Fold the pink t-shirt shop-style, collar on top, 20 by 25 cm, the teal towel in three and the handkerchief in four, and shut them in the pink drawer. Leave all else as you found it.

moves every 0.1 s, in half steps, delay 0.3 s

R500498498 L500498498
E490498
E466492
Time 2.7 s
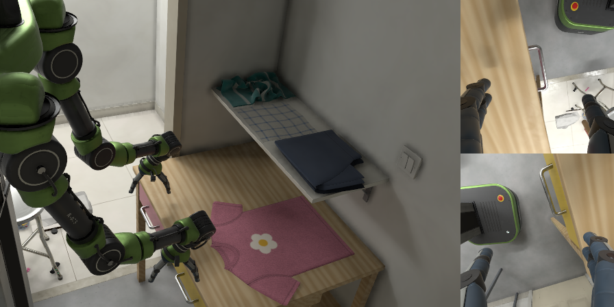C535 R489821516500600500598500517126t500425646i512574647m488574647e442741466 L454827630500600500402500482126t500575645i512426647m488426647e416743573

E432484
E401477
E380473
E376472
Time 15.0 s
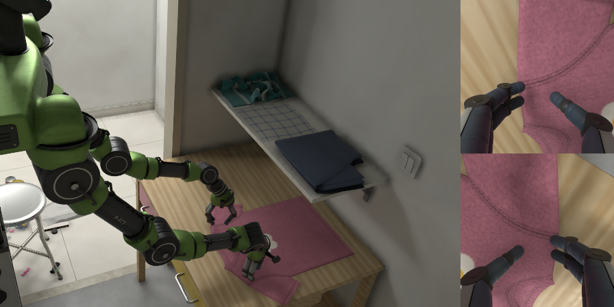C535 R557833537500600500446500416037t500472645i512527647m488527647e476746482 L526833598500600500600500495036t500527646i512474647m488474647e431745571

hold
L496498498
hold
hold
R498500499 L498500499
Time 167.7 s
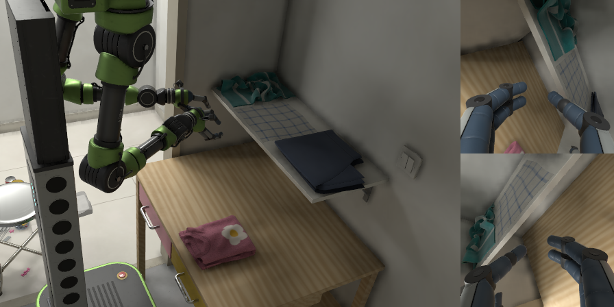C535 R516752639568556547505561421030t500476646i512523647m488523647e434724525 L500751671571557540568431476030t500524646i512477646m488477647e364722639

R517478511485508519500t500501500i500499500m500499500 L492474534488494519500t500499500
R518478503488510519500 L487474530490494520500i500501500m500501500
R516478499488512519500 L485474529489496517500
R514478495489512517500 L483476525491496516500
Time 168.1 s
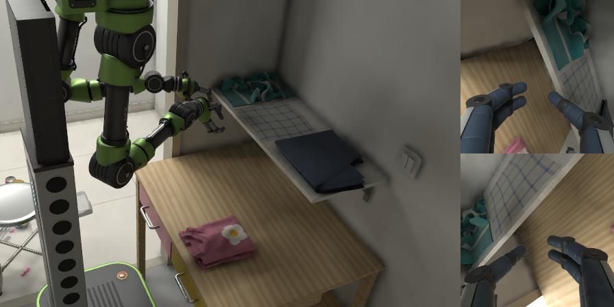C535 R518749644560569540497553415030t500476646i512523647m488523647e439726533 L501747678562569537578439485030t500524646i512477646m488477647e370724637

R514478498491512516500 L484480521493496512500
R516480525491508516500 L486486515497496510500
R519478557491506516500 L489492512501496508500
R521480579491502518500 L493494512504496505500
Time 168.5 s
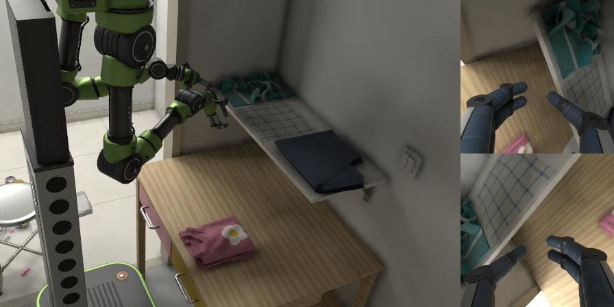C535 R521746644554578531485545412028t500477646i512522647m488522647e443727540 L499743683553578534584447491028t500523646i512478646m488478647e375725637

R521482584490502520500 L495494514505496504500
R521484581490500520500 L493496512506496505500
R519486577491500518500 L493494512505496506500
R517488571491500518500 L492494511505496506500
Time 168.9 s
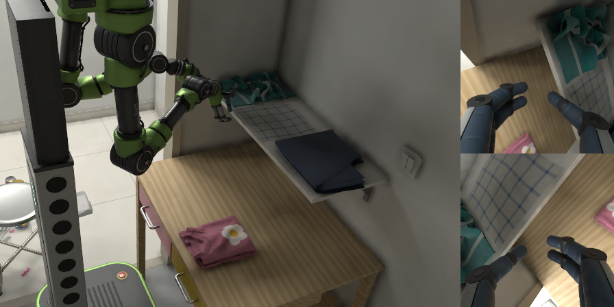C535 R525742652547585524477538410028t500477646i512522647m488522647e451727553 L497741686548581534587452493028t500523646i512478646m488478647e377725637

R516490568491500518500 L490494513507496508500
R516492565491500521500 L492494514508496506500
R516494562493500520500 L491494516508496506500
R515494557493502520500 L492494517508496506500
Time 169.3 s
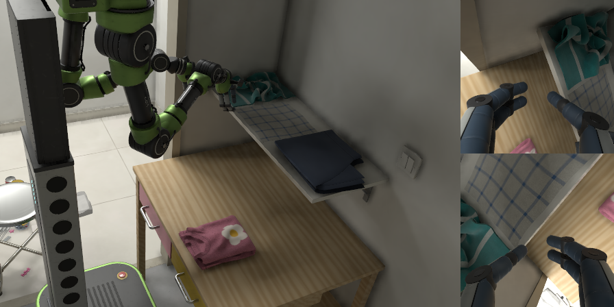C535 R528741667536591518473529408028t500477646i512522647m488522647e462723571 L496741689544581538589455494028t500523646i512478646m488478647e378726637

R513496553491502518500 L491494516507496508500
R511496548491500518500 L492494514507496508500
R510498546492500517500 L492494514507496508500
R510500540493500515500 L492494514508496506500
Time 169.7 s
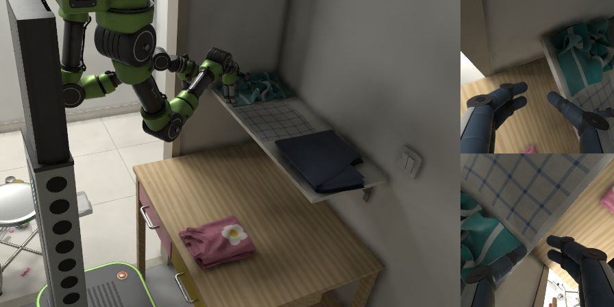C535 R531740679524596512469520407028t500477646i512522647m488522647e470717585 L495740692539581543591459494028t500523646i512478646m488478647e379726638

R508506539495500514500 L492494514508496506500
R508510536496500512500 L493494512506496505500
R507514533494500511500 L493494512505496506500
R507520530494500511500 L494496511505496506500
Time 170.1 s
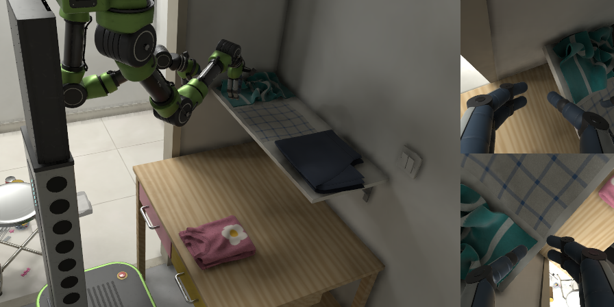C535 R533740688514599507467511406028t500477646i512522647m488522647e477708595 L493739696534581547593463495028t500523646i512478646m488478647e381726638

R505524529493500512500 L494496511506496505500
R505526526496500512500 L494496508506498505500
R504524521496500512500 L494496508505498504500
R503516512 L495496504
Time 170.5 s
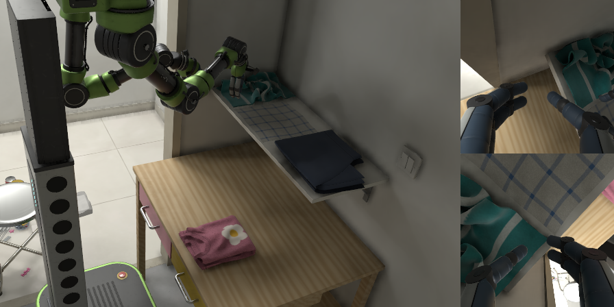C535 R535743694506600502466504406028t500477646i512522647m488522647e481701603 L492738698530581551594467496028t500523646i512478646m488478647e383726639

hold
hold
R498498496500500500500
hold
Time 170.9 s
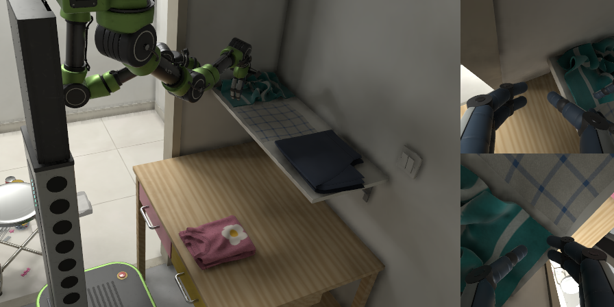C535 R535748699499600499466499406028t500477646i512522647m488522647e485693609 L491738701528580554595469496028t500523646i512478646m488478647e383727639

L500498497
hold
hold
R499498494
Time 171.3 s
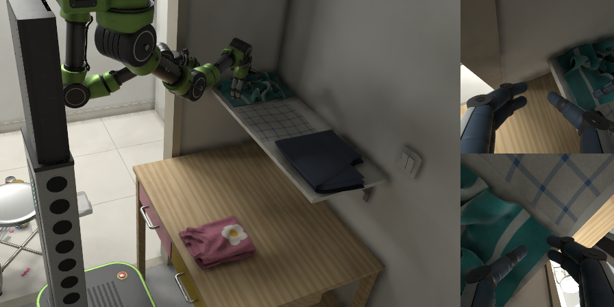C535 R535748699498600499466498406028t500477646i512522647m488522647e485693609 L491738700528580554595469496028t500523646i512478646m488478647e383727639

L499496494
hold
hold
L500498497
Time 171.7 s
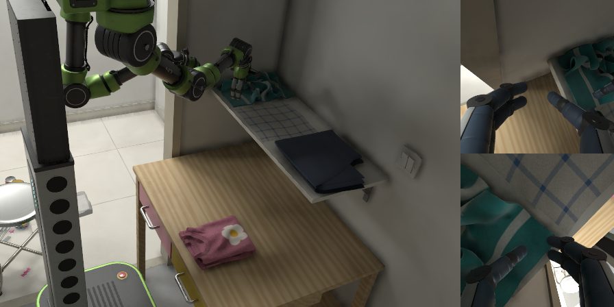C535 R536748699498600499466498406028t500477646i512522647m488522647e485693609 L491738701527580554595470496028t500523646i512478646m488478647e383727639

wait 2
R498502496
R498508496
R498512496
R498514499
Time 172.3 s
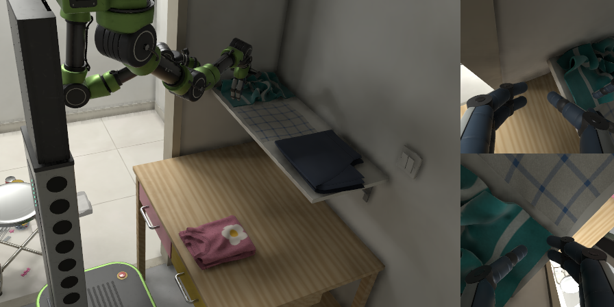C535 R536748699498600499466498406028t500477646i512522647m488522647e485693609 L491738700527580554595470496028t500523646i512478646m488478647e383727639

R498516499
R498516499
R500514497
R500512497
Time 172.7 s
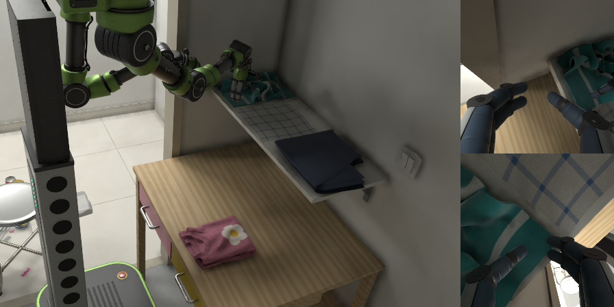C535 R536750699498600499466498406028t500477646i512522647m488522647e485693609 L491738700528580554595470496028t500523646i512478646m488478647e383727639

hold
hold
hold
R498502496
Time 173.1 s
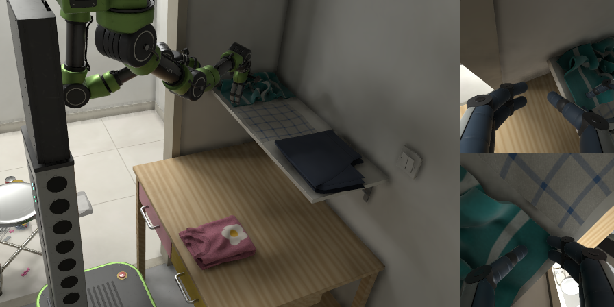C535 R536753699498600499466498406028t500477646i512522647m488522647e485693609 L491738700528580554595470496028t500523646i512478646m488478647e383727639

R500504497
hold
hold
Rt500499500
hold
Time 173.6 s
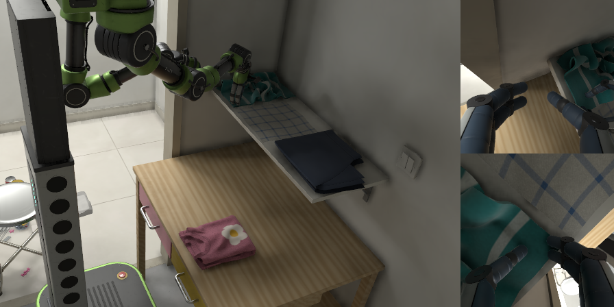C535 R536754699498600499466498406028t500477645i512522647m488522647e485693609 L491738700528580554595470496028t500523646i512478646m488478647e383727639

hold
R498504496
R498506496
Rm500500499
hold
Rt500499501
Rm500501500
hold
Rt500501500i500498500m500498500
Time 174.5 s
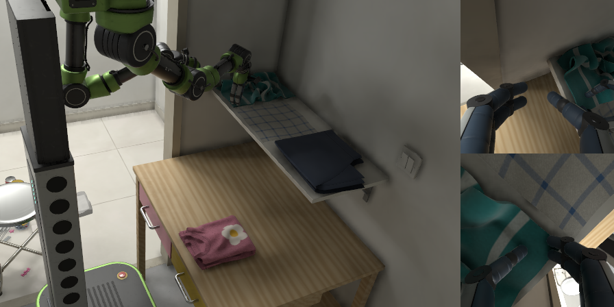C535 R536754699499600499466499406027t500478645i512522647m488522646e485692609 L491738700528580554595469496028t500523646i512478646m488478647e383727639

Rt500504499i500496499
Rt500509497i500493498m500494499
Rt500512496i500491497m500493498
Rt500511497i500491498m500492498
Rt500508498m500494499
Rt500506498i500494499m500494499
Rt500504499i500495499
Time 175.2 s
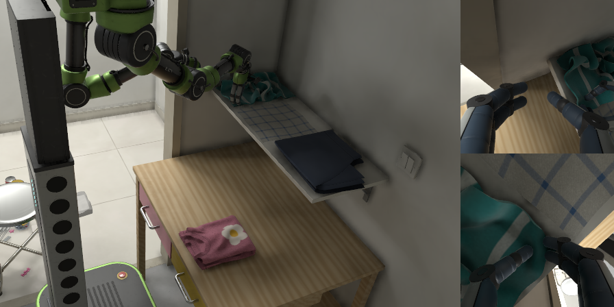C535 R536755699498600499466498406012t500487642i512515644m488516645e485692609 L491738700528580554595470496028t500523646i512478646m488478647e383727639

Rt500504499i500495499m500496499
hold
R500502497t500505498i500494499m500495499
Rt500508497i500492498m500492498
hold
Rt500511495i500490496m500490496
Rt500513494i500489496m500489496
Rt500514493i500488495m500488495
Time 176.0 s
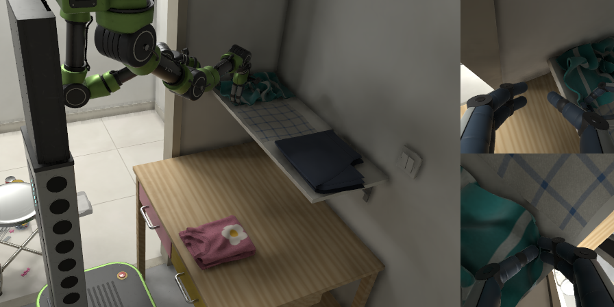C535 R536755699498600499466498406000t500493642i512509644m488510644e485692609 L491738700528580554595469496028t500523646i512478646m488478647e383727639

Rt500515493i500487495m500487495
Rt500515492i500487494
Rm500486494
Rt500515492i500487494
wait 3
R498494496
R496482495
R498472493i500487494
R497466490t500511494i500489495m500489496
R497464488
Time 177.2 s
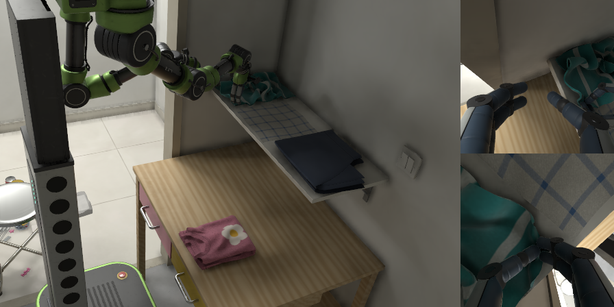C535 R536754699498600499466498406000t500496641i512507644m488509644e485692609 L491738700528580554595469496028t500523646i512478646m488478647e383727639

R498462486i500489495
R499462484t500512494i500488495
R501462483
R499464482m500489495
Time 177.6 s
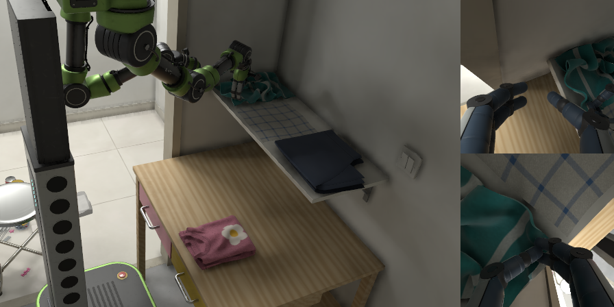C535 R535749698499600499466499406000t500499640i512504643m488504643e485694608 L491738700527580554595470496028t500523646i512478646m488478647e383727639

R499466482501500498500t500513493i500488494
R500466477i500487494
R499466474502500497500
R500468470501500496500
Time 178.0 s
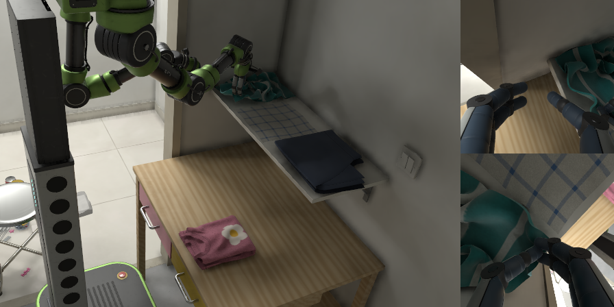C535 R535743696499600499466499406000t500499641i512504644m488504644e485696606 L491738700528580554595470496028t500523646i512478646m488478647e383727639

R503470467502500494500m500488494
R505470466t500514492
R505472464502500497500
R506472462502500497500
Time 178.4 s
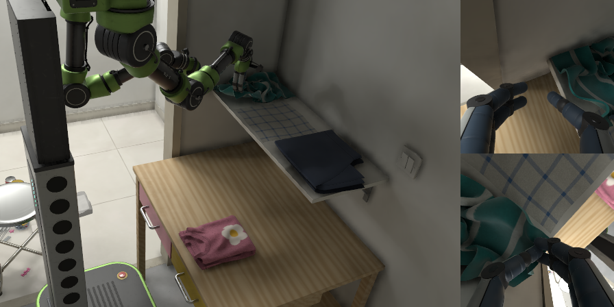C535 R536737692501600500466500406000t500499641i512504644m488504644e484699603 L491738700528580554595470496028t500523646i512478646m488478647e383727639

R506476459501500496500t500513493i500487494
R508478460501500496500
R508480460501500496500
R506484462502500497500i500487493m500488494
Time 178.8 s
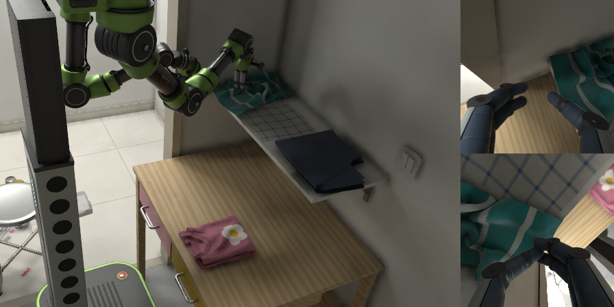C535 R537732686503600502466503406000t500500640i512503644m488504644e483703599 L491738700528580554595470496028t500523646i512478646m488478647e383727639

R506484462502500497500
R505488464
R504488468500500497500t500508496i500491496m500492497
R504494478t500502499i500496498m500497499
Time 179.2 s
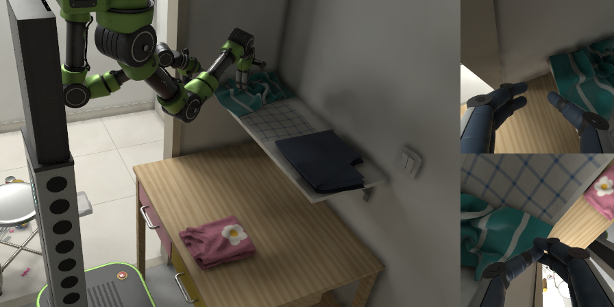C535 R539728679506600503466505406000t500500641i512503645m488504644e482706595 L491738700528580554595470496028t500523646i512478646m488478647e383727639

Rt500496502i500501501m500502501
R498498496500500500500t500494502i500503501m500503501
Rt500495502
hold
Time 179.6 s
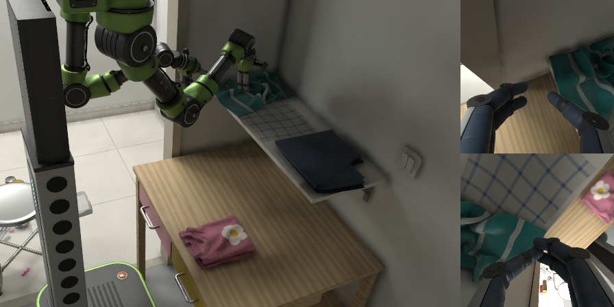C535 R540727674508600504466506406000t500500641i512503645m488504645e482708592 L491738700527580554595470496028t500523646i512478646m488478647e383727639

Rt500499501
Rt500508497i500494497m500494498
R498500496501500498500t500507497i500494498m500495498 L500498500t500501500i500499500m500499500
R495506496504500498500t500501499i500498499m500498499 L505500504502500501500
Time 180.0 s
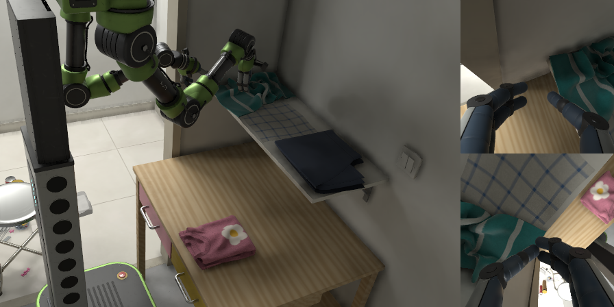C535 R540727674508600504466506406000t500494643i512506646m488507645e482708592 L491738700527580554595470496028t500523646i512478646m488478647e383727639

R492510497505500496500t500492502i500506501m500506501 L508500506t500502500i500498500m500498500
R490512497505500496500t500490503i500508502m500507502 L512500507500498503500
R488512496506498495500t500489502i500510501m500509501 L512498507500498503500t500503500i500497500m500497500
R488514496506498495500m500507501 L513498510
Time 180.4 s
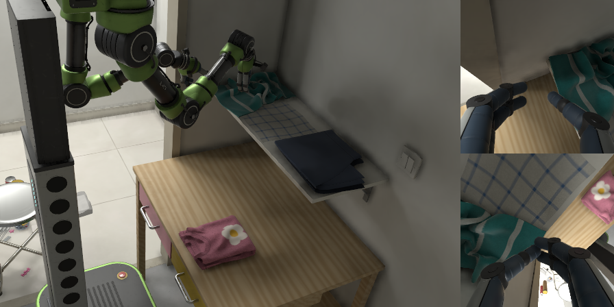C535 R539727673508600505466507406000t500496643i512505645m488505645e481709592 L492738701527580554595470496029t500524646i512477646m488477647e384727639

R488514496508500493500t500493500i500507500m500508500 L513500510503500502500t500503500i500497500m500497500
R488516496508500493500i500505500 L514502511
R488516496508500493500t500493500i500507500m500507500 L514502511503498502500t500503500i500497500m500497500
R490518497508498493500 L514502511t500502500i500498500
